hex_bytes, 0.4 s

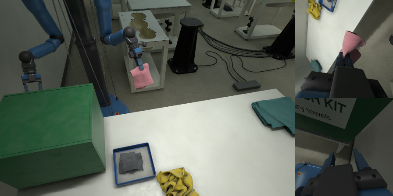R -686 713 695, 14 77 -62, -78 -30 -55, 60. L -38 631 861, 31 82 -48, -46 57 68, 9. Base. Camera 1731, 1 73 68, 100 -1 0

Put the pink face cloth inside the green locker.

8008008008008008005B7800800800800800800F0180079A7FD
